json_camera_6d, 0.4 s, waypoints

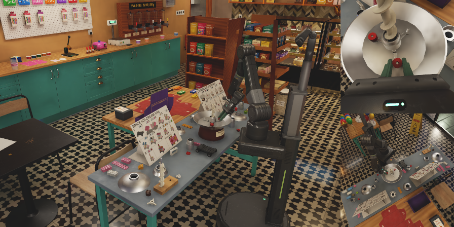R 397 37 2251, -61 76 21, -20 -40 89, 26. Base. Camera 1093, 0 -91 -41
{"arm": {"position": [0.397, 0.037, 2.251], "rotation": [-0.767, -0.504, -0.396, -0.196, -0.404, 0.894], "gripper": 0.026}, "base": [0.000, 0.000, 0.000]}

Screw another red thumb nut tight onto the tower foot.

{"arm": {"position": [0.398, 0.039, 2.252], "rotation": [-0.780, -0.516, -0.354, -0.143, -0.405, 0.903], "gripper": 0.041}, "base": [0.000, 0.000, 0.000]}
